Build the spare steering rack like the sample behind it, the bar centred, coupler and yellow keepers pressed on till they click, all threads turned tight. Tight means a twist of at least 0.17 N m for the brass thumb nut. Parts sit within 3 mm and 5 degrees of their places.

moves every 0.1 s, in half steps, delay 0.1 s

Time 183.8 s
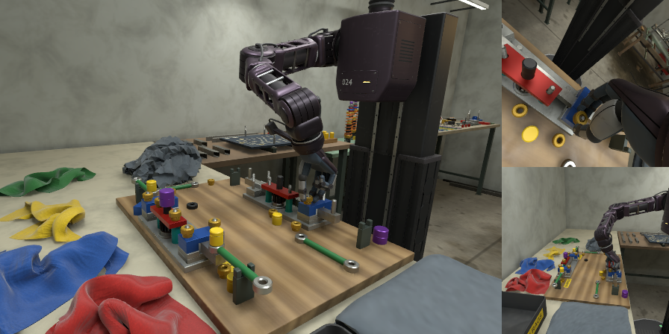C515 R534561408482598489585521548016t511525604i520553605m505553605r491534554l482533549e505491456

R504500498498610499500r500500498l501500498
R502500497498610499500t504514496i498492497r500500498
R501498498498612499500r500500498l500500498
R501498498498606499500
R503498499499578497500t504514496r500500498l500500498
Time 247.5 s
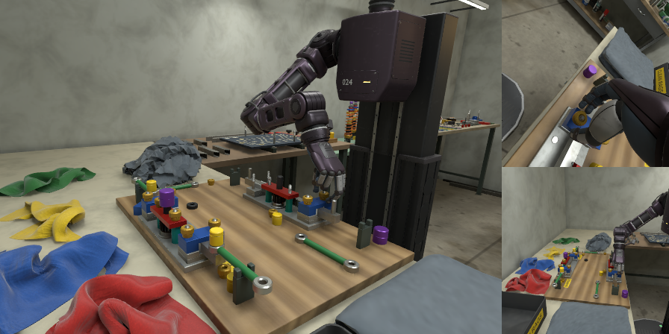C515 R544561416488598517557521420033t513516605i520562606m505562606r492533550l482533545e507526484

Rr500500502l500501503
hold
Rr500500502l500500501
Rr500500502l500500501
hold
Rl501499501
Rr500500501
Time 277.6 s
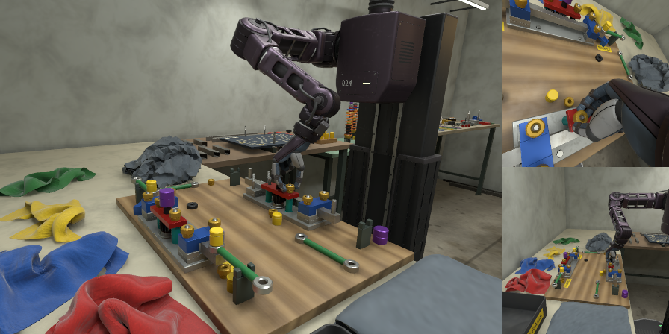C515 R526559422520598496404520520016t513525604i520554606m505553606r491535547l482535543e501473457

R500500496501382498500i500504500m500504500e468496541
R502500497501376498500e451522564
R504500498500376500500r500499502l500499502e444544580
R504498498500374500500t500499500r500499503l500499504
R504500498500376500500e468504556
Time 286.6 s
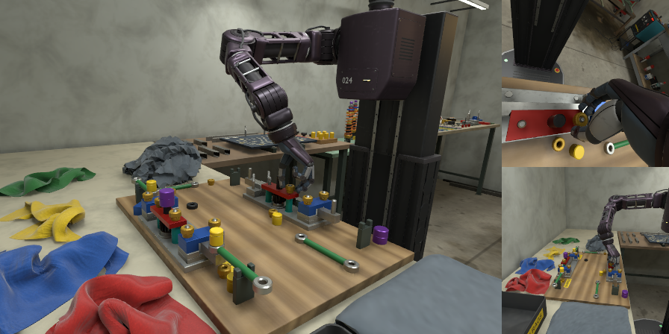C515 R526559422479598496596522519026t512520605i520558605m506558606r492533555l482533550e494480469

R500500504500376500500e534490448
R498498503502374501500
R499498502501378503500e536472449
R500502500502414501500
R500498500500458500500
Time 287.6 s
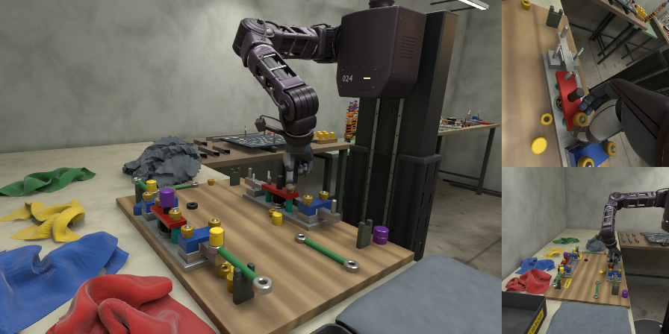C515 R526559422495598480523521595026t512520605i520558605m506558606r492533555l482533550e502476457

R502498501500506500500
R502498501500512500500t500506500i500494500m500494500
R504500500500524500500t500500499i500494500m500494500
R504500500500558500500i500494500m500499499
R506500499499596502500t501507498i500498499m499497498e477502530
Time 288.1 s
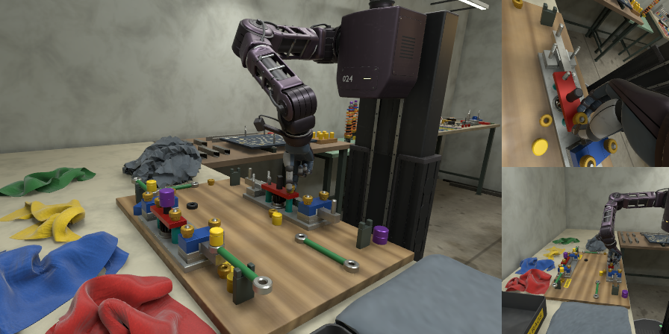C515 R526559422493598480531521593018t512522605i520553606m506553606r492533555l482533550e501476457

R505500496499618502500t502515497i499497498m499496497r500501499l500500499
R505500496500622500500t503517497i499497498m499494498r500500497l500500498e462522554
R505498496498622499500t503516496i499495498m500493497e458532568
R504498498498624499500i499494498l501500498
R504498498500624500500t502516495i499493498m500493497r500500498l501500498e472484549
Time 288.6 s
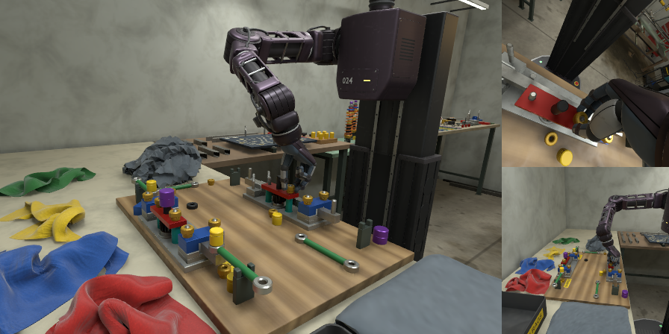C515 R526560422479598494593522531015t512524605i520552605m505552605r492534553l482533548e494480468

R504500498500620500500t502517495i499492498m499491497r500500498
R504500498500608500500r500500498l500500498
R504498498500596500500m500491497r500500498l500500498
R503498499500588500500
R503500499500586500500
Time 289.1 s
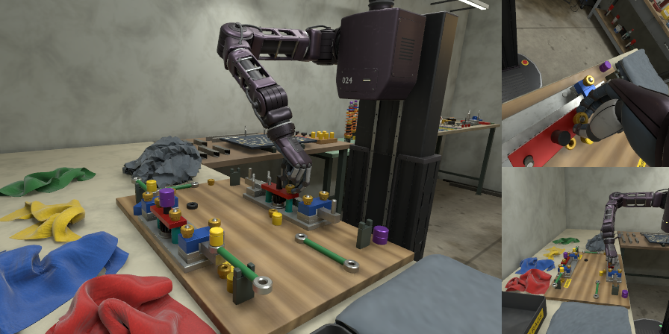C515 R526559421483598513578522441015t511524605i520551605m505552606r492533550l482533545e490474475

R503500499500586500500t504517494r499501499l500501498
R502500501499592502500
R500500500499606502500e485610559
R500498500499618502500t505517495m499491496r500501499l500501499
R499498502501626503500e509584512
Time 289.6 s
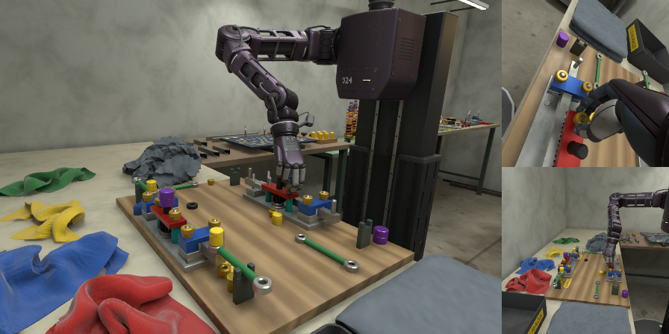C515 R526560421497598521515521403015t511524605i520551605m506552606r491534548l482534543e487479481

R500500500501626503500e519526465
R502500501501624503500e523476432
R501500503501624503500i498492497m500490496r500501499e533444408
R501500503501624503500e544426398
R502498504501624503500e553424401
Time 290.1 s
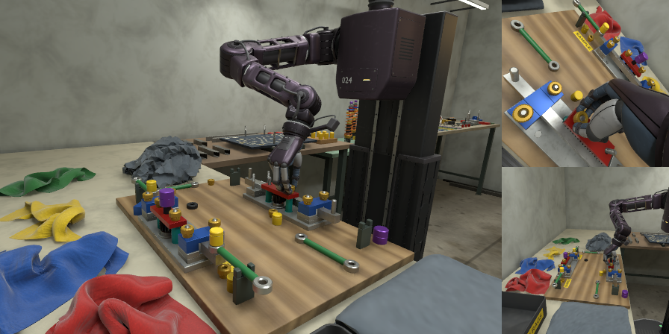C515 R526560421518598513423522439014t512525605i521552606m505553606r492535547l482535543e491484474

R502498504502624501500e555436414
R502498504502608501500
R503498502502564501500
hold
Rt501516495i498491497m500491496e515482483
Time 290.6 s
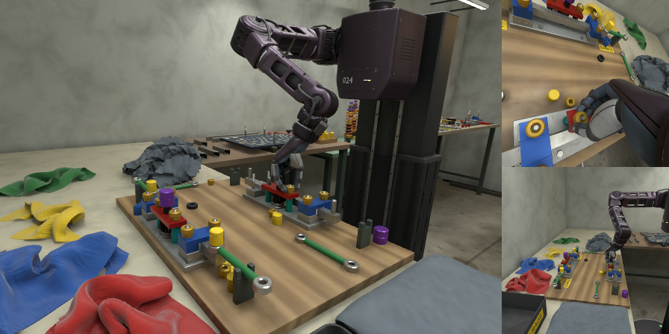C515 R526560422521598494405522523015t513525605i520552605m505552606r492536547l482535543e501474458

Re514480485
hold
R503498499
Rt501513496i498492497m500493497
R503498499499496502500t500506499i499497499m500497499e507488493
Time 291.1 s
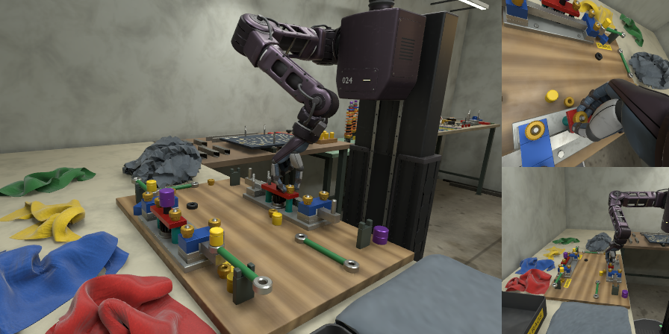C515 R525560422521598495405521524015t513525605i520552605m505552606r492536547l482535543e501473457

R503498499501490503500t500499500i500501500m500501500
R503500499502454501500t500497500i500503500m500503500
R502500497500412500500t500496500i500505500m500505500
R502500497500384500500t500496500i500504500m500505500r500500502l500499503e472492534
R504500498500376500500t500498500r500499503e455520559
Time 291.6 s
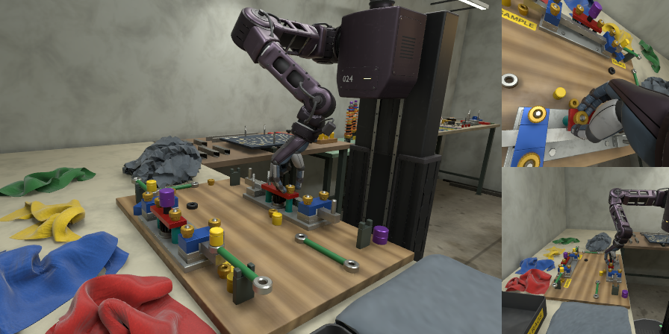C515 R526560421520598503403521485022t513521605i520557605m506557606r492536547l482535543e501470457

R504500498501378498500r500499506l500498505
R504498498500376500500m500500499r500499505l500499503
R505498496500376500500e466504556
R506498499500374500500l500500501e464522562
R504500500500376500500r500500502l501500501
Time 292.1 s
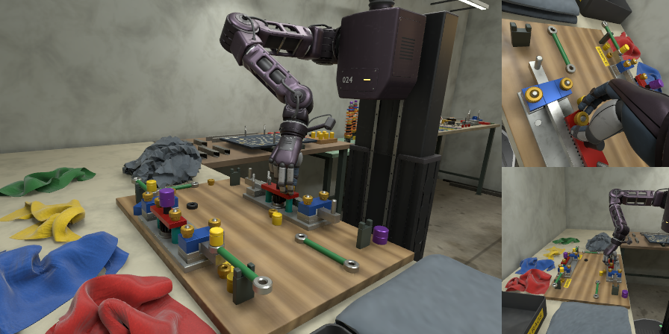C515 R526559421507598520466522408026t513520605i520558605m505559605r492534553l482533548e493470470

R506500501498378499500l501500501e505464496
R506498499498402499500l500500501
R505498496498436499500l500500502
R504498498500458500500
R503500502502464501500e540452450
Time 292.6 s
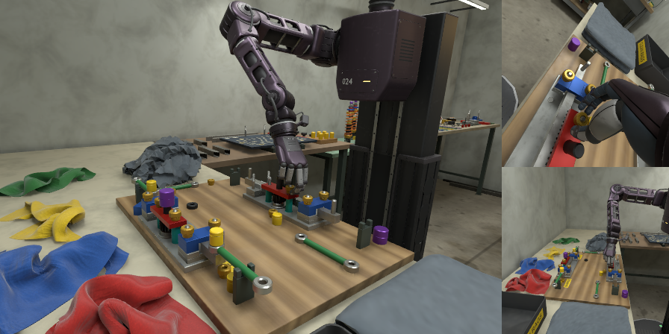C515 R526560421491598519542521412026t513520605i520558605m505559605r492534555l482533550e493463471

R502500501502466501500e530470462
R503500499500464500500
R504500498500462500500
R506500501500444500500e450582563
R504498505500422500500e454606563
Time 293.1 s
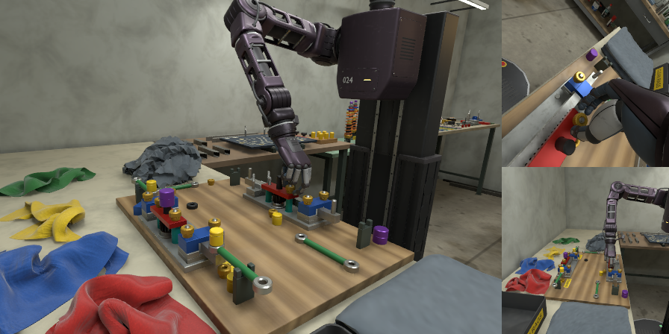C515 R527560421484598514572521434026t513520605i520558605m505559605r492534555l482533550e493465469

R500498507500402500500t499501500
R501500506500388500500
R503500502500378500500e518540471
R503500502500374500500
R502500504500374500500e531510449
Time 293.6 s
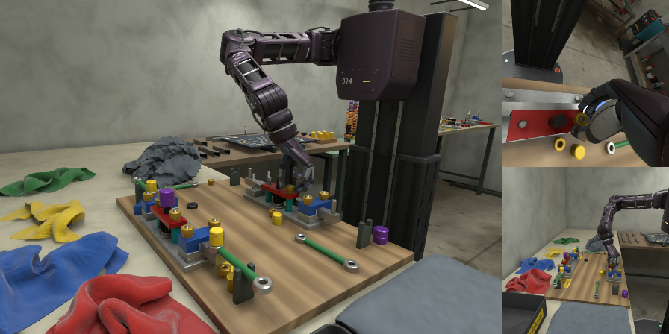C515 R526560422479598498597521508025t512521605i520558605m505559605r492534555l482533550e491479472

R501500506500374500500e534496444
R500498504502376501500
R499498502501376503500e537476448
R497498501499394502500e534468455
R500500500500436500500
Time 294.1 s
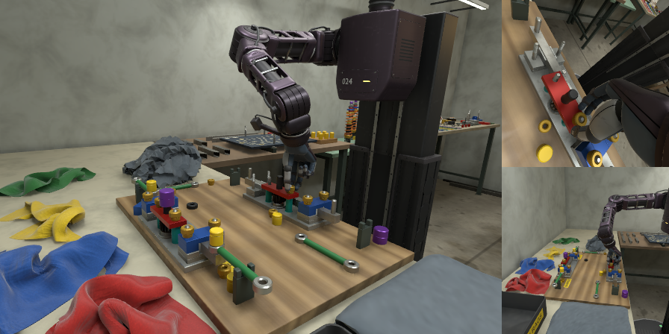C515 R526559422491598481541521589025t512520605i520558605m505559605r492534555l482533550e499479460

R502500501
hold
hold
hold
hold
R502498501500502500500t500507500i500494500m500496501
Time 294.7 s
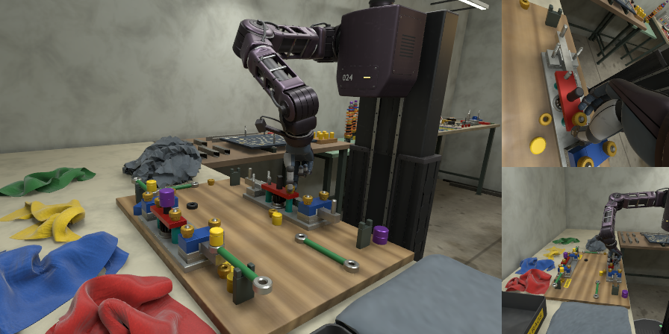C515 R526560422495598480524521595025t512520605i520558605m505559605r492534555l482533550e502476457

R502500501500506500500
R503500499499512502500t500502500i500494500m500495500
R503500499499522502500t501500499i500494500m500494500
R504500500500558500500i500499500m500494500
R506500499500596500500m500494499e477504530
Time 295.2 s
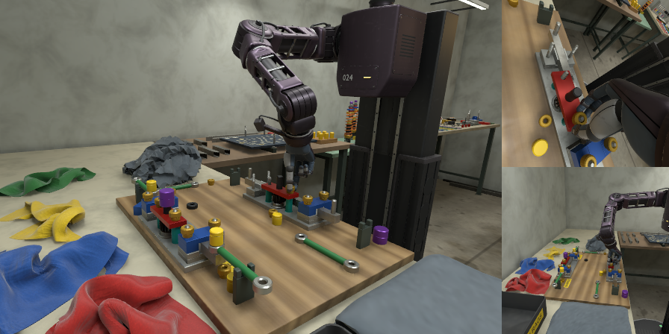C515 R526559422492598480535521591018t512522605i521552606m506552606r492534555l482533550e501476457

R505500496500618500500t501508499i499496499m500499499l500500499
R503498495500622500500t502515497i499493498m500498498r500500498l500500498e464514555
R503498495498622499500t502519495i499491497m499494497
R503500495497624501500i498491497m499493497r500500498l501500498e463510564
R501500494499626502500i498490497m499492497r500500498l501501498
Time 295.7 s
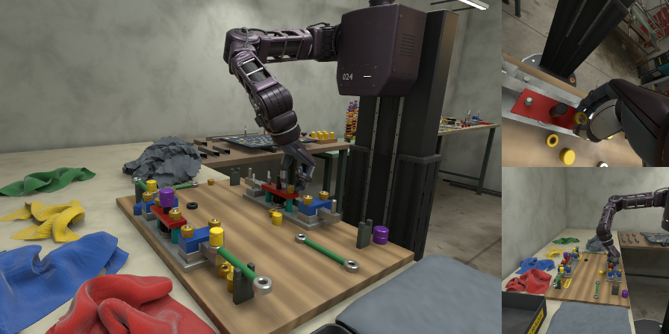C515 R526560421479598498597522510015t511524605i521551606m505552605r492534553l482533548e493479470

R500498496498622499500t504517495r500500498
R500498496498608499500r500500498l500500498e485464524
R499498497498596499500
R499498497500590500500r500500498l500500498
R501500498500590500500
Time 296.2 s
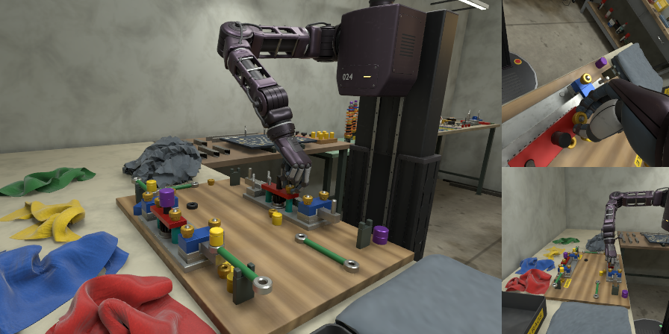C515 R526560421484598513573521435014t511524605i521551606m505551605r492534551l482533546e489474476

R501500498500588500500e489530529
R498498499500594500500r500500498l500501498
R497498501500610500500
R497500501500620500500e502568520
R497500501499626502500t505517495m500492496r499501499l500501499
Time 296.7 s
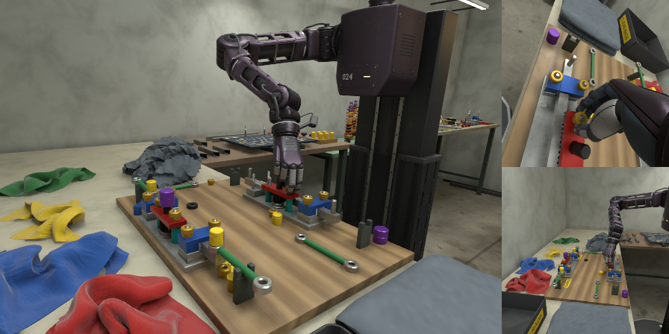C515 R526560421499598521502521402014t511524605i521551606m505551606r492534548l482534543e488481482

R499498502499626502500e517528468
R498498503500626500500e523480436
R500498504502624501500e531444411
R501498506502624501500m500493497r500501499e543434402
R501498506503626502500e552428403
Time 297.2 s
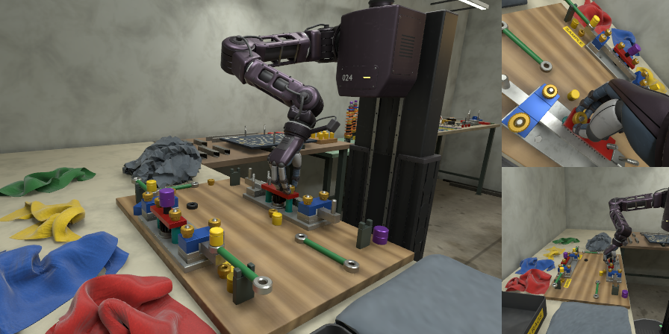C515 R525560421518598510416521449014t512524605i521551606m505551605r491535547l482535543e492483473

R501498506503624502500e559436412
R502498504502604501500
R502498504501560503500e523484470
R503498502502522501500
R502498501t508516495i497489496
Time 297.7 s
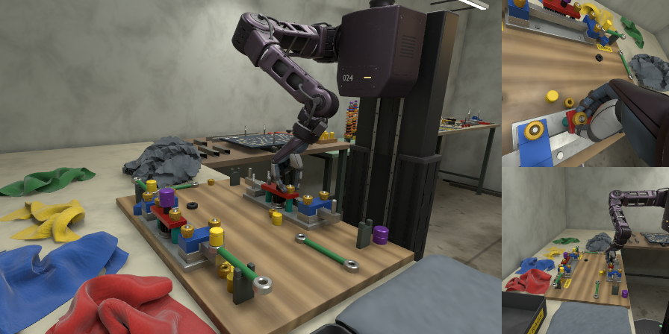C515 R525560422519598494405520523014t509525604i521551606m505551605r491536547l482535543e502472457

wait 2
Rt509517495
Rt505509498i499494498m500496499
Rt500501500i500499500m500499500
Rt500498500i500502500m500502500
Rt500496500i500504500m500504500
Rt502494499i500509499m500507499r500500501l500500501
Rt503495500i499507499m500506500r500499503l500499503
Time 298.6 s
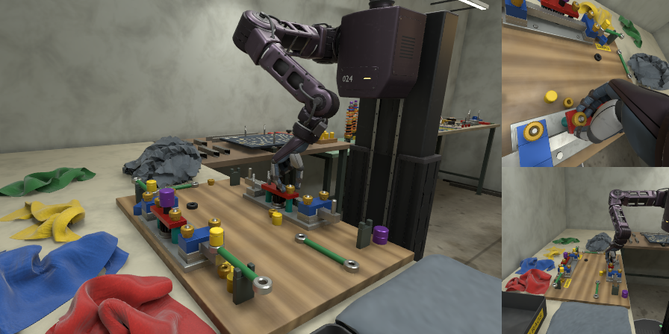C515 R525560422519598495405520524020t509521605i521554606m505554605r491536547l482535543e502472456

Rt503499500i499504500r500498506l501497504
Ri499500500r500500504l500499503
R503490499r500500502l501498503
R503472499t501501500r500500502
R502466501t501501500l501499502e499462502
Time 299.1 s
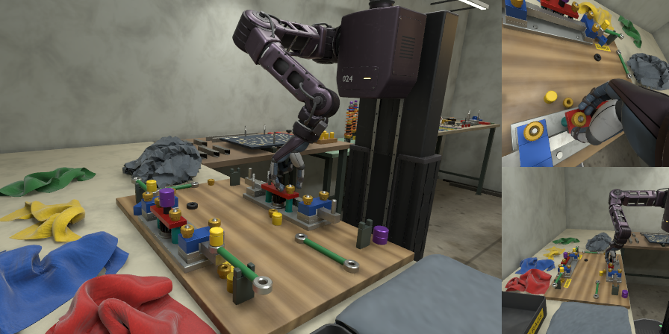C515 R525557422519598495405520524027t512519604i520559605m505559605r492534552l482532548e502470456

R502478501
Rr500500502l500500501
R503500499
Rl500500501
hold
Rt510505500i501508501m500503501r500500501
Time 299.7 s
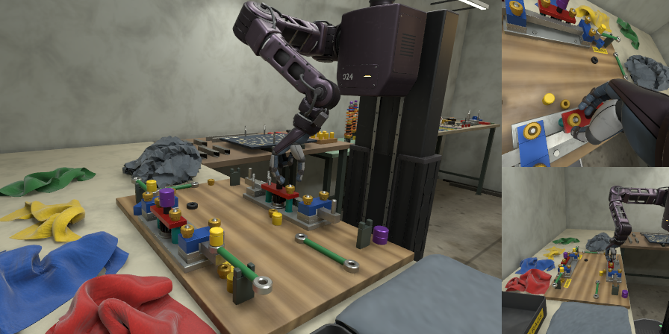C515 R525555422519598495405520524026t512520605i520559605m505559605r492534555l482532549e502467456

Rt532520494i502526498m500515503r500499513l500500502
Rt542536482i502547488m500543499r498516537l498505523
Rt533548468i501547481m499558486r493558542l491532538
Rt505551462i500532482m498551479r494585515l480560524
Rt491536471i500514488r496568493l485564499
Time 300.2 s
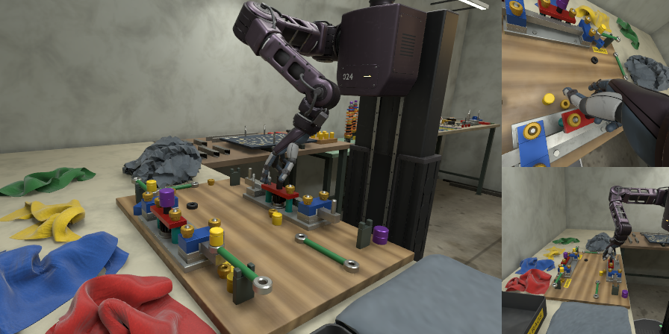C515 R525554422519598495405520524036t559560583i522609593m505609601r489558599l475546583e502466456

Rt489519485i500505495m499510491r496555485l494538489
Rt494504498i498496504m499497502r495547483l500513492
Rt498490508i493470519m499471515r497523494l501500501
Rt492476512i492442522m500429508r500490495l505475511
Rt483466509i495436513m501420478r502465472l512443500
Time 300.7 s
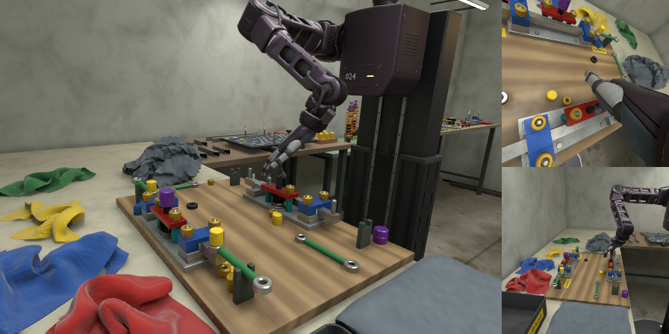C515 R528553421519598496405519525010t547582567i517600599m503609600r489570604l466597578e504466455

Rt473460498i499452501m502443462r502466456l514439474
Rt480472495i501476497r502477459l508462464
Rt487483495r501495477l504489476
Rt494493500i500497499m500498494l503499493
R503496499t497499499m500500495l501500496
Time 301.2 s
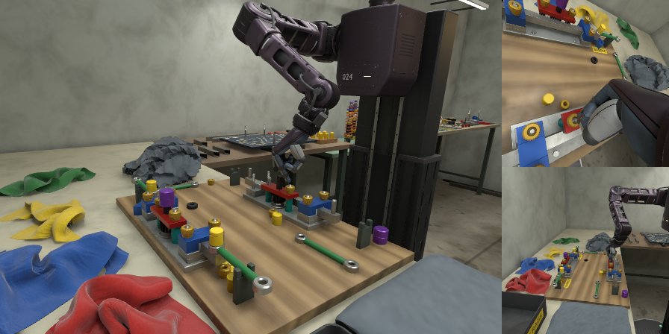C515 R525555422519598495405520524000t520539568i514543605m505537567r491533557l480532553e502467456

R500486500t498499499i500498499
R500472500i500499500e503474502
R502474501i500499500e503474502
hold
hold
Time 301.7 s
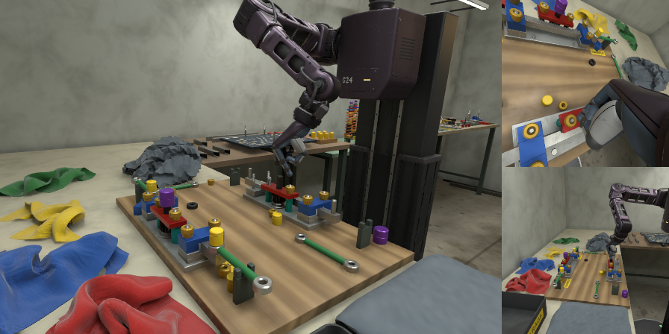C515 R525551422519598495405520524000t518537568i514540605m505537562r492533556l481533550e503463457

hold
hold
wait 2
B500508500
B500521499
B501537499
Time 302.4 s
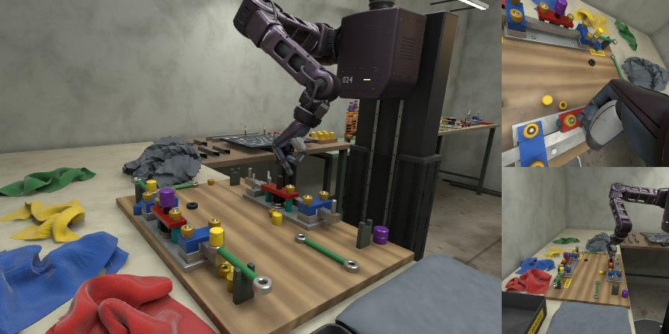C515 R525550422520598495405520524000t518537568i514540605m505537562r492533556l481533550e503463456

B501549499
B501556498
B500555498
B500549498
B500538499
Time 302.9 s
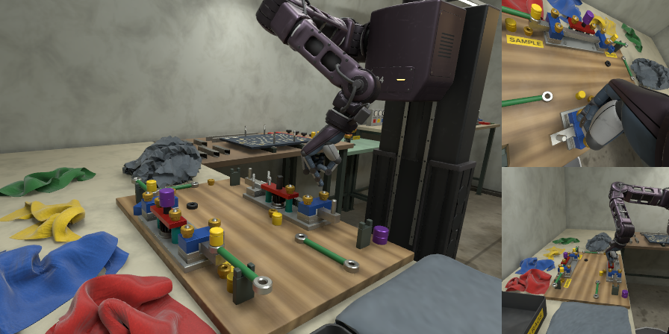C515 R541551400519598495405520524000t518537568i514540605m505537562r492533556l481533550e518463436

B501525499
hold
hold
hold
hold
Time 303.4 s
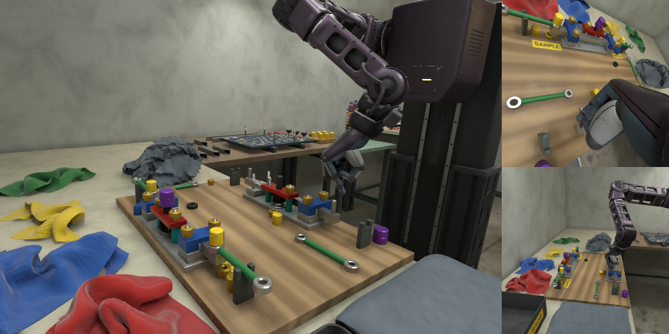C515 R546551392519598495405520525000t518537568i514540605m505537562r492533556l481533550e524463427

hold
hold
hold
hold
R477496507499504502500
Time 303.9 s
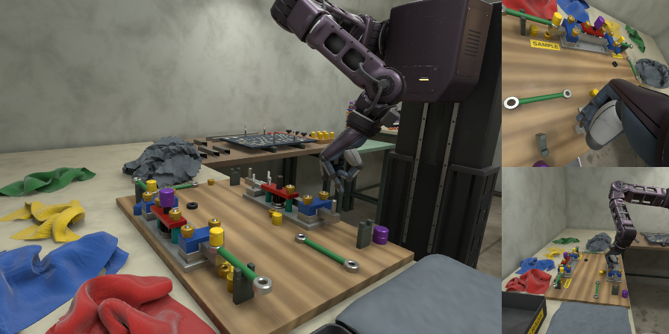C515 R546551392519598495405520525000t518537568i514540605m505537562r492533556l481533550e524463427

R450494512497510505500
R415498521495516509500
R393502526493520512500
R378506531493522515500e465494554
R372506532495524516500e469498551
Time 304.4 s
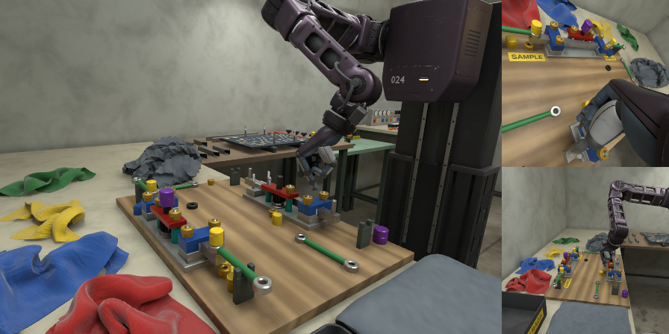C515 R531550395514599491407516533000t518537568i514540605m505537562r492533556l481533550e518462435

R373506535495524516500e471502551
R375506536495524516500e473504552
R374506540494524517500e478510543
R378506542496526518500
R379504545496526518500e478530547
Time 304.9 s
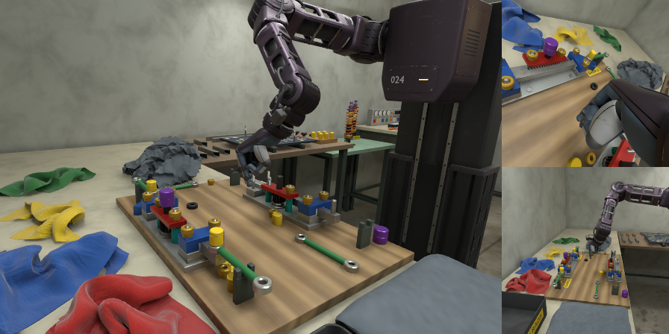C515 R499552404499599485414507551000t518537568i514540605m505537562r492533556l481533550e511462447

R381506549497526517500e480534549
R380506553498528518500e483542543
R383508557499528521500e487544537
R386506559499528521500
R390508561499528521500e495552523
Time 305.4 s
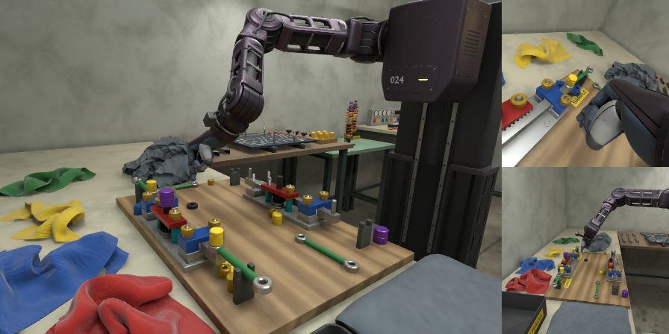C515 R468554417481597485428497569000t518537568i514540605m505537562r492533556l481533550e507471458

R396516558500526519500
R408528554501522517500
R440538536502516513500e513568487
R473542517
R496530502
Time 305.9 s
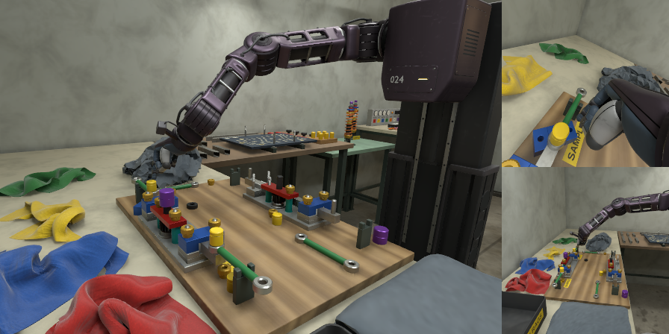C515 R443559431465593491444487582000t518537568i514540605m505537562r492533556l481533550e507485459

R502510497
hold
hold
R504516498
R506532499500502500500
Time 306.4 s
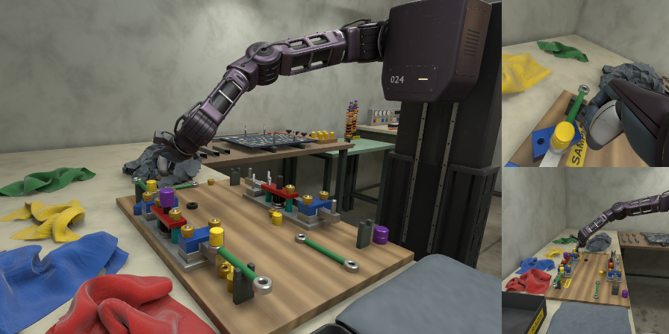C515 R442563431464593491445487583000t518537568i514540605m505537562r492533556l481533550e509489458

R506538499
R506530499e513536494
R506520506
R509514512500500500500
R514506520i500501500
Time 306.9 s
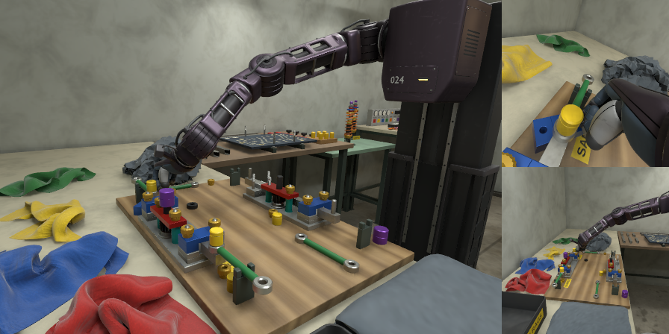C515 R443571431464593492446487583000t518537568i515539604m505537562r492533556l481533550e511497456

R519502526
R522502530
R521502531i500502501
R519500530i499505502
R520500529
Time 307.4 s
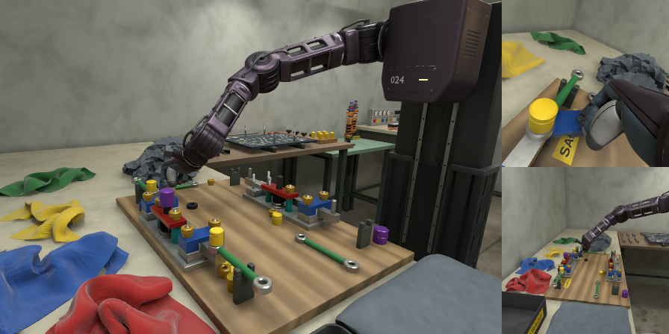C515 R446571437464593491446487583000t517537567i515537603m505537562r492533556l481533550e509494464

R522500530i499504501
R522502530i499504501
R521502531i499504501
R520500529e495486527
R518490525e494480525
